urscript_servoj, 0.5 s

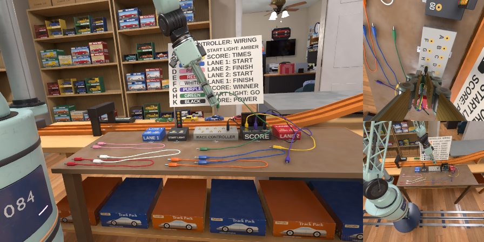R joints -60 38 121 -67 26 121, 495 546 163, 43 -5 -90, -1 100 -7, 11. Torso joints 200. Base. Camera 514 -308 303, -17 95 -25, 99 16 -7
servoj([-1.0540, 0.6666, 2.1072, -1.1655, 0.4477, 2.1149])
rq_move(239)
set_torso([0.200])
set_base([0.000, 0.000, 0.0000])

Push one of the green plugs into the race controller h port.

servoj([-1.0596, 0.7124, 2.1604, -1.5475, 0.4220, 2.5486])
rq_move(255)
